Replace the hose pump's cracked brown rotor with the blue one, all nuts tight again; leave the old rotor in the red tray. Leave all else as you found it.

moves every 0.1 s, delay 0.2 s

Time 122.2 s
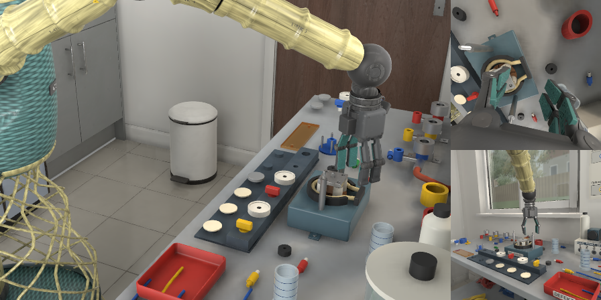C526 R569647534500600500536500407068e458539530

R488499511500519501500
R490501511500519501500
R491502510500519500500
R492502508500518500500
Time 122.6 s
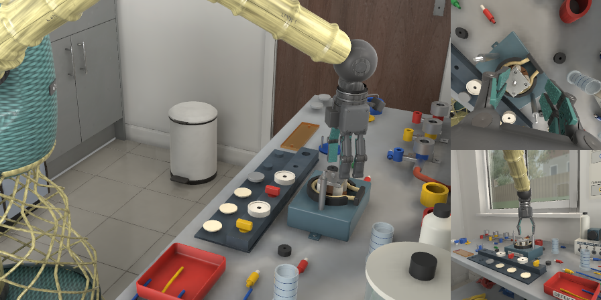C526 R563646539500600500508500400068e456533536

R494503506500518500500
R495505505500519500500
R497505503500519500500
R499503502500517500500
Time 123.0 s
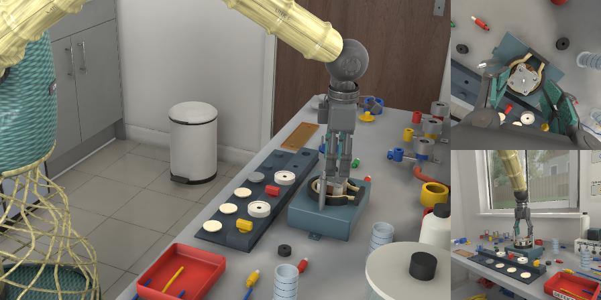C526 R560648542500600499480499402068e456530542

R499502500500514500500
R500501500500509500500
R500500501500504500500
hold
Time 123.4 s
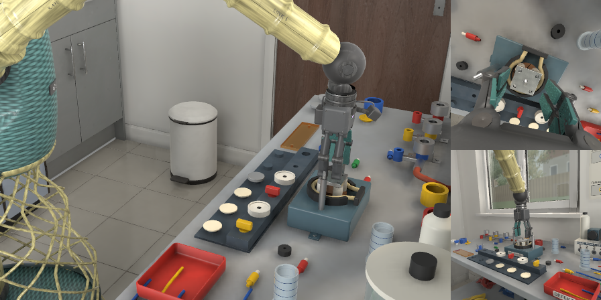C526 R560649542500600499457499410068e456530546

R499500500
hold
R500500500
hold
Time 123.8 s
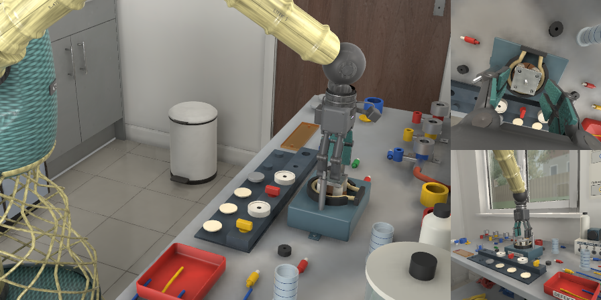C526 R560649543500600499455499411068e456530546

hold
hold
R500507501501500500496
R500513501
R501514500500499500500
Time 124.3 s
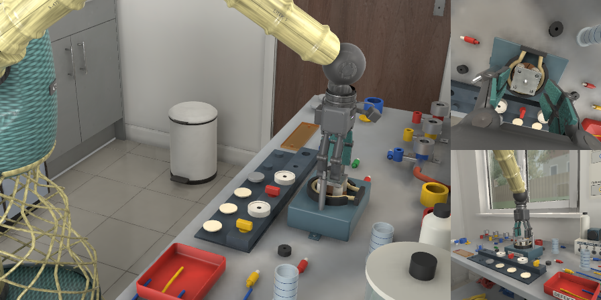C526 R560650543500600500455500410068e457530546

R500509500
R499504501
R499501501
R500501501
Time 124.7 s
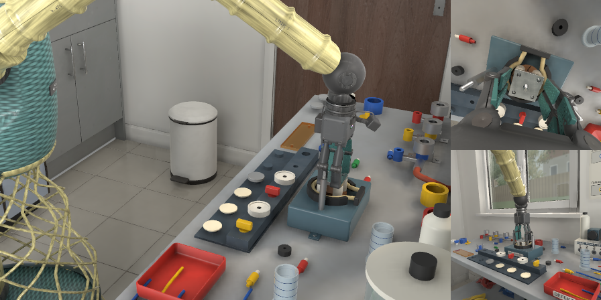C526 R560655543500600500456500410064e458532545

R500501500500500500482
R500500500
hold
hold
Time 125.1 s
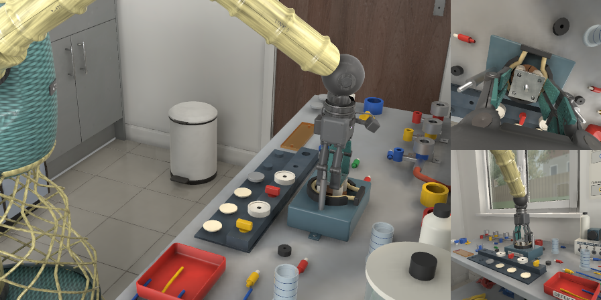C526 R560655543500600500456500410057e459533545

hold
R500499500500500500492
hold
hold
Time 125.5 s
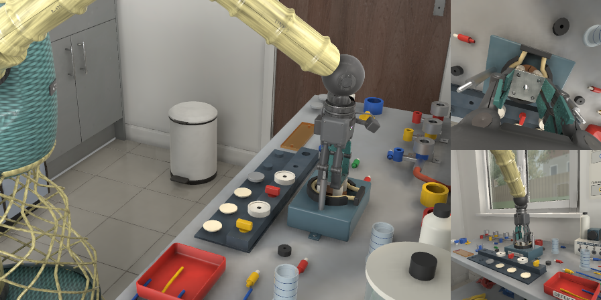C526 R560655543500600500456500410053e459533545

hold
R500495501
R500490501
R499485500e495494497
R499480499500501500500e493492497
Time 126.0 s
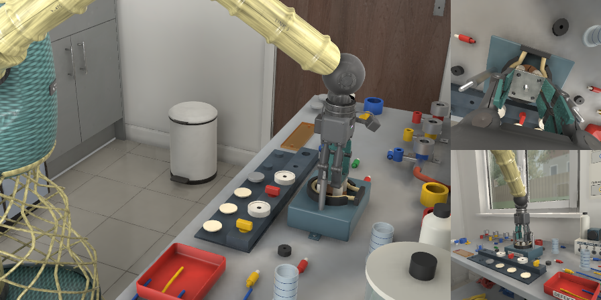C526 R560654543500600500456500410053e458532545

R499472496500506500500e491488500
R499465491500511500500
R497466477500514500500
R494474462500514500500
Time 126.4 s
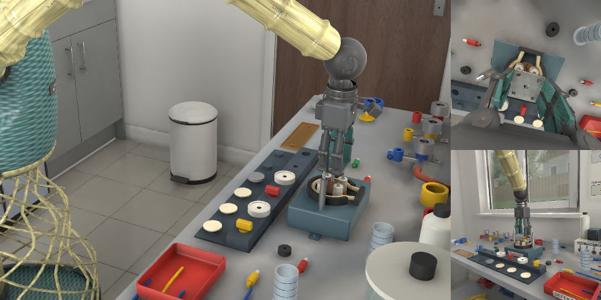C526 R560644541500600500451500413053e455528545

R494487450500514500500
R493499446500514501500
R493506446500514500500
R493509446500514500500
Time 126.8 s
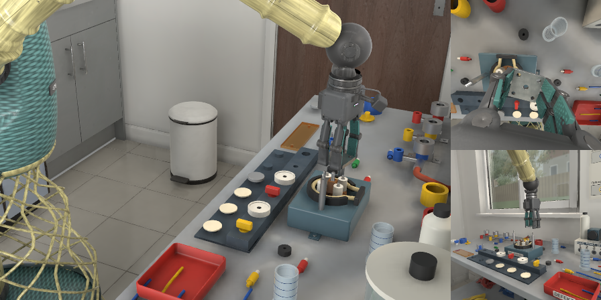C526 R557636521500600500432500427053e450525538

R493517449500514500500
R494527455499513500500
R496538466499513500500
R497546476499514500500e513524488
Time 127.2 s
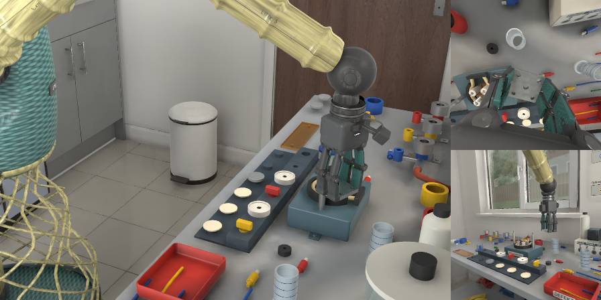C526 R554643499500600501418500443053e452530529

R498552486499514500500
R499552494500513499500
R500545499500511499500
R499535501500508500500
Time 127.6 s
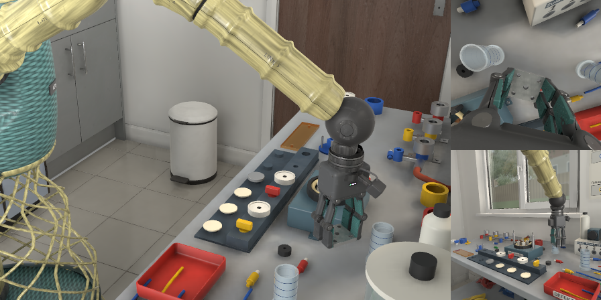C526 R554665492500600500408500461053e458542525

R499523501
R500513501
R500507500
R500505500
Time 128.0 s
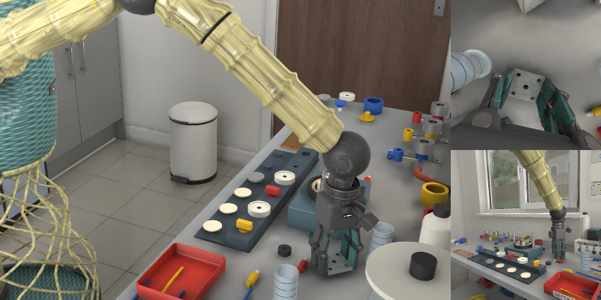C526 R553676492499600501405500467053e462548525

hold
hold
R500499500
hold
hold
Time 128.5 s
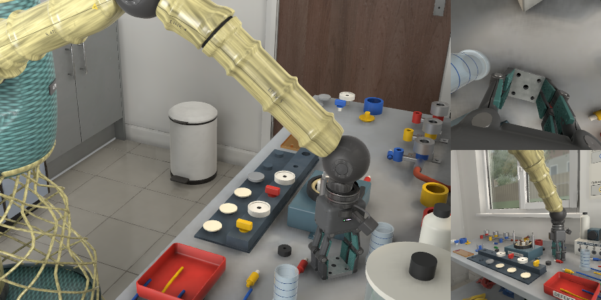C526 R553677492499600500405500467053e462549525

hold
R500500501500500500511
hold
hold
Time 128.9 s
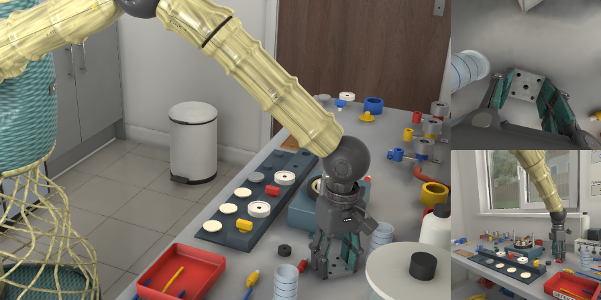C526 R554677492500600501405500467057e462549525

hold
R499498501
R499495501
R500486501
R500471501
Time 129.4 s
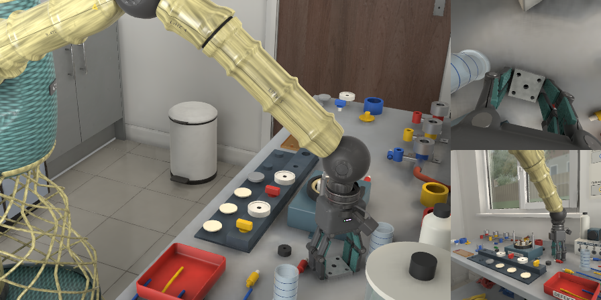C526 R553677492499600501405500467064e462549525

R499457501
R499448501
R500446504
R503450513
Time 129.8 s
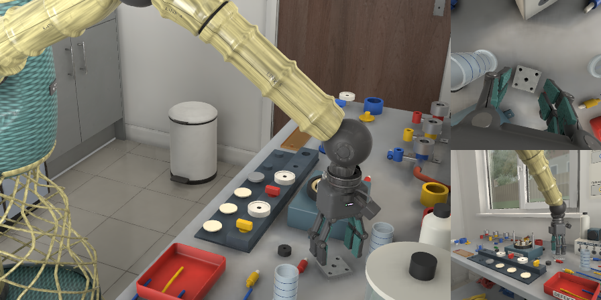C526 R553664492500600500405500467064e457539527

R506459524499500500472
R509470538
R511479549
R512482553
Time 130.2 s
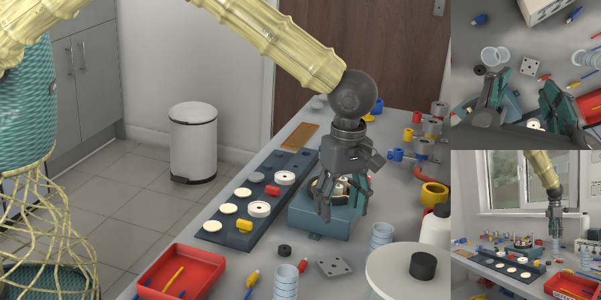C526 R555644499500600500405500467061e454530535

R512483552
R511485549e502495524
R510493542501500500500e503499519
R508508531e506505515
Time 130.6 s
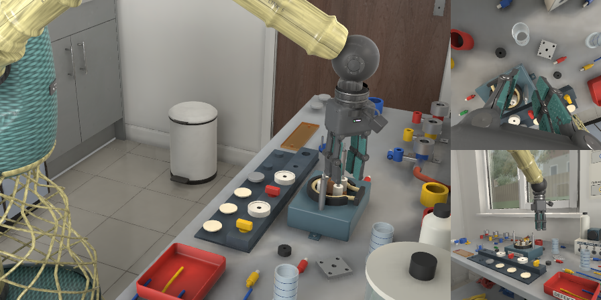C526 R560636521500600499405500467036e455526548

R505524520e509510509
R502534510
R501534503
R500525500
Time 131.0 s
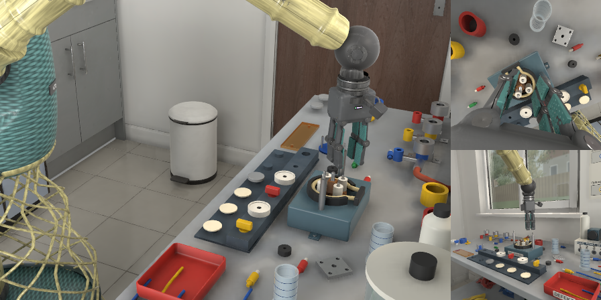C526 R563642533500600500405500467036e458530553

R500513500
R499505500
hold
hold
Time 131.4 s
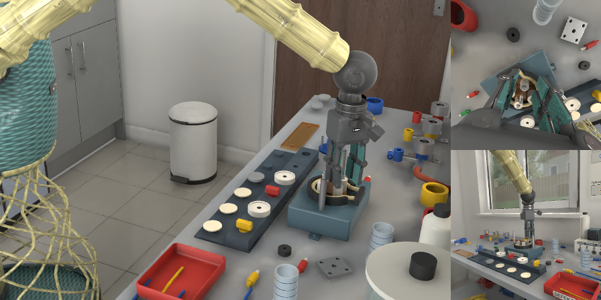C526 R563651533500600500405500467036e461534552

hold
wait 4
R500507501500500500493
R499514501
R499516500
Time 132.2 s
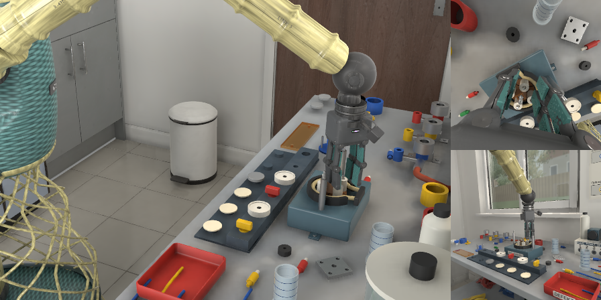C526 R563651533500600500405500467036e461534552

R500511500
R500506500
R500504500
hold
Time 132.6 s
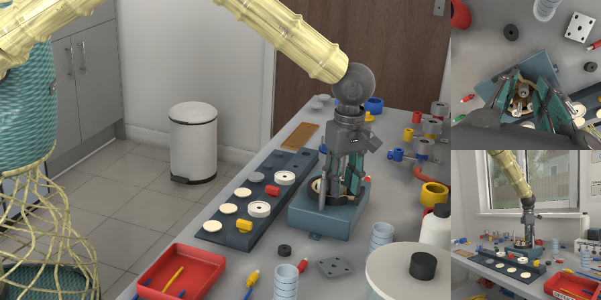C526 R563657533500600500405500467034e462536552

hold
R499499501500501500485
R499499501
hold
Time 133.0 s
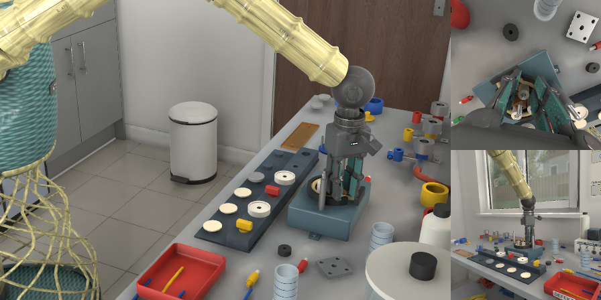C526 R563658533500600500405500468026e463537552

hold
hold
hold
R500491500
R500483500
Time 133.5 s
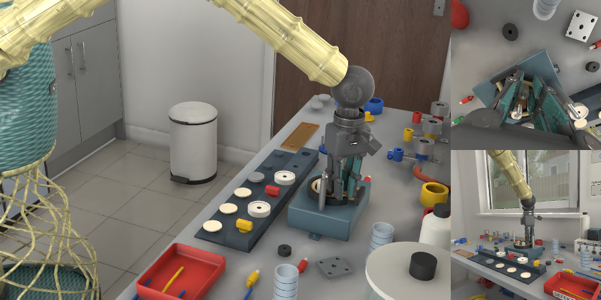C526 R563658533500600500405500468020e463537552

R500476501
R500472501499499500500
R500467504499494500500
R501464508500489500500
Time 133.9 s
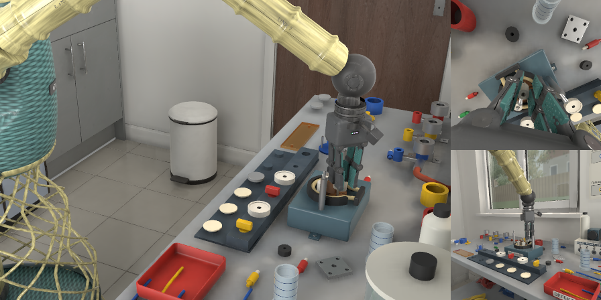C526 R563649533500600500405500468020e460532553

R503464518500487500500
R506470528500487500500
R509481540500486500500
R510491548500486501500
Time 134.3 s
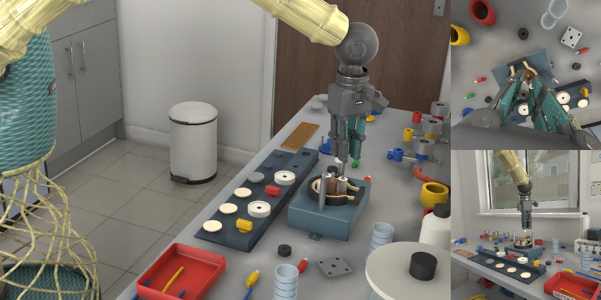C526 R565634540501600500413500451020e456526555

R511500552500487500500
R511505552500487500500
R510509552500486500500e509512518
R511510551500486500500
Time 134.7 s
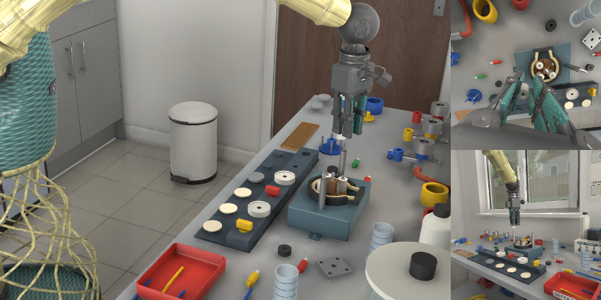C526 R569633559500600499423500436020e457527562

R511512551501487500500
R511511551501487500500
R510511551500487500500
R510511550500487499500
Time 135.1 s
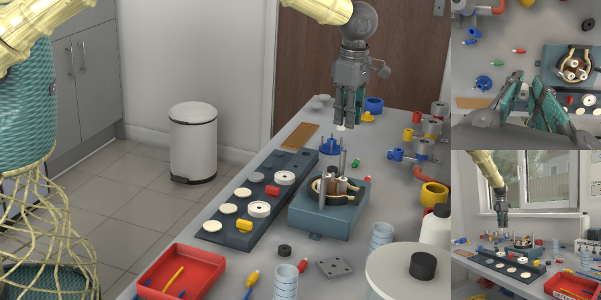C526 R574638584499600500439499420020e463536574

R510514551501486499500
R511516551501486500500
R511520548500487500500
R509524545500487500500
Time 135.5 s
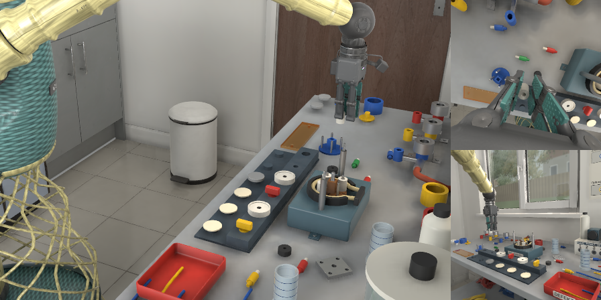C526 R578644606500600500457500410020e468545584

R507528537500487499500
R506529526500487499500
R503526515501489499500
R501519506501492500500
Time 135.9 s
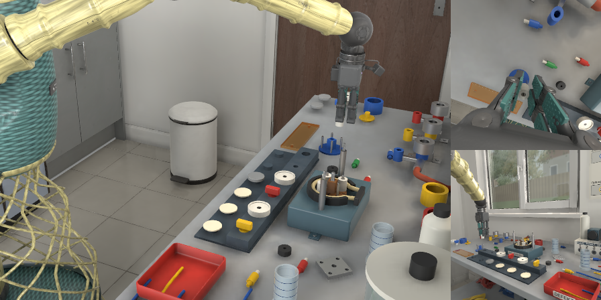C526 R582655622500600499476499403020e472558592

R500510501
R500505500
hold
hold
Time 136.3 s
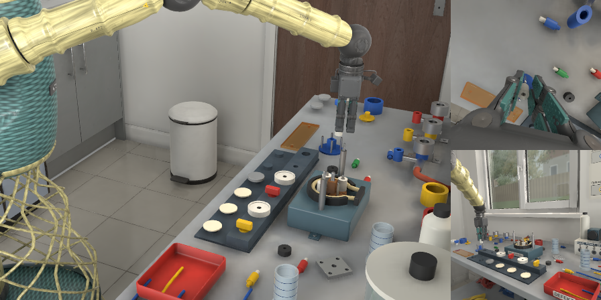C526 R582661624500600500483500401020e474562593

hold
hold
hold
R500500499
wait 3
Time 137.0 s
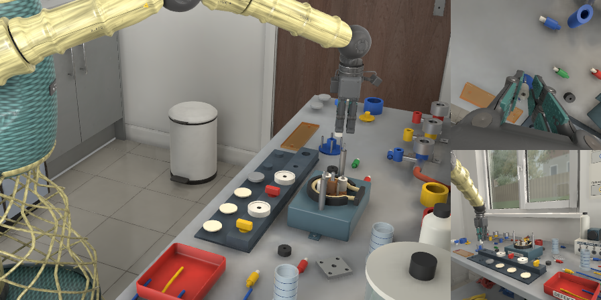C526 R582662624500600500483500402020e474562592

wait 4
R502500500
R504500500
R504501500
R504502500500500499500
R503503500
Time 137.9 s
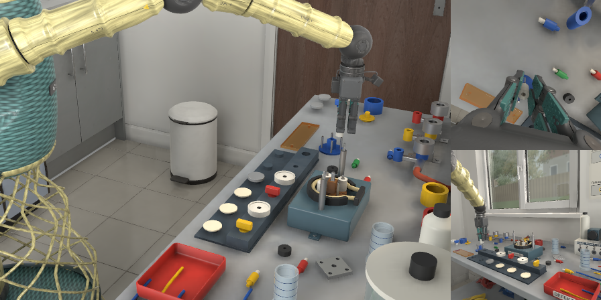C526 R583662623500600500483500402020e474564593

R501504500
R500505500
R500506500
R500506500
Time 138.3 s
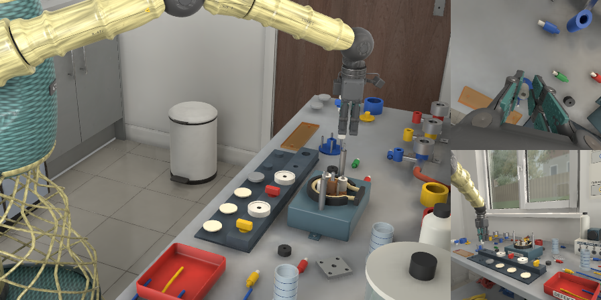C526 R584663623501600500483500402020e475566593

R500505500
R500505500
R499506500
R499506500
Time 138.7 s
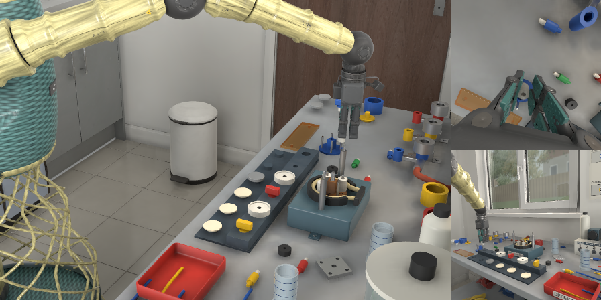C526 R585666623501600500483500402020e475567593

R500505500
R500505500
R500505500
R500505500
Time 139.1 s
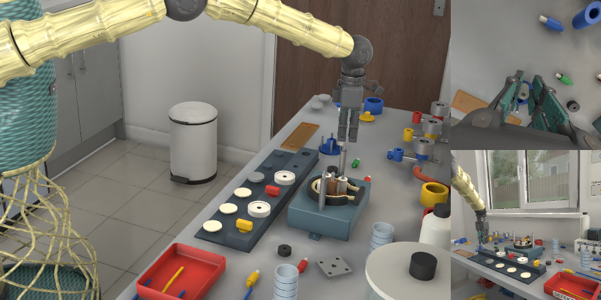C526 R584668623500600500483500402020e476568593

R500505500
R500506500
R500506500
R500504501
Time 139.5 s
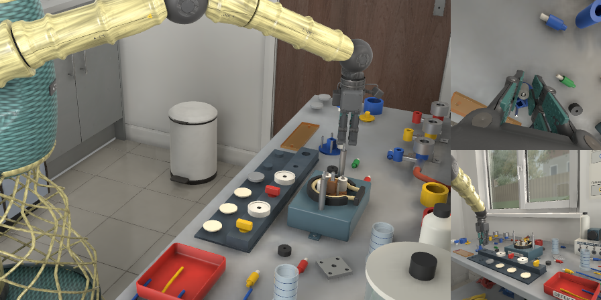C526 R585671623501600500483500402020e476570593

R499502501
hold
hold
hold
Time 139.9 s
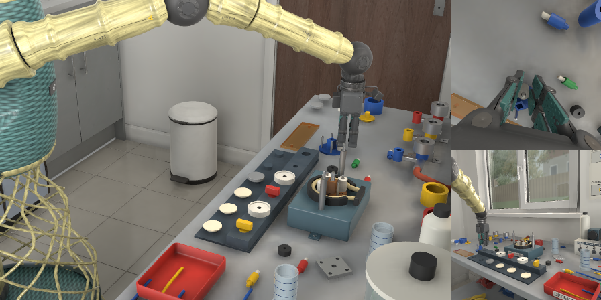C526 R585672623501600500483500402020e476570593

R500500500
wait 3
R500500500500500500510
R500500500500500500509
hold
hold
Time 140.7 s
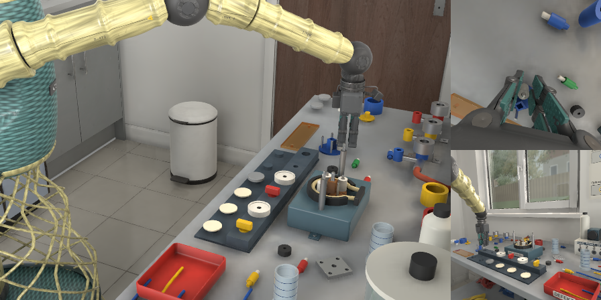C526 R585672623500600500483500402028e476570593

hold
R499497500
R499493500
R500488500
R500481499500502500500
